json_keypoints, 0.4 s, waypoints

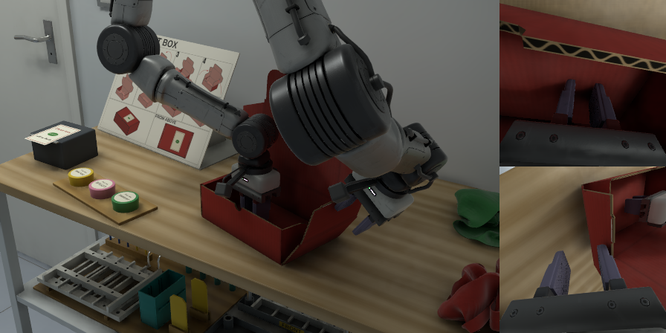R 271 -223 970, -25 51 -82, -33 75 57, 40. L 168 13 865, 0 0 -100, -40 92 0, 23. Base. Camera -171 -1025 1472, 27 87 -42, 95 -30 0
{"right": {"points": [300.8, -284.0, 1068.4, 280.6, -245.5, 952.6, 260.4, -200.0, 987.0]}, "left": {"points": [168.1, 12.5, 984.8, 159.5, 32.4, 864.8, 176.8, -7.1, 864.8]}, "base": [0.0, 0.0, 0.000]}

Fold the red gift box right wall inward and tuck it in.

{"right": {"points": [270.8, -224.5, 1067.5, 257.6, -194.5, 944.1, 228.7, -128.8, 994.1]}, "left": {"points": [166.9, 12.9, 975.8, 158.6, 32.9, 855.8, 176.0, -6.6, 855.8]}, "base": [0.0, -0.1, 0.000]}
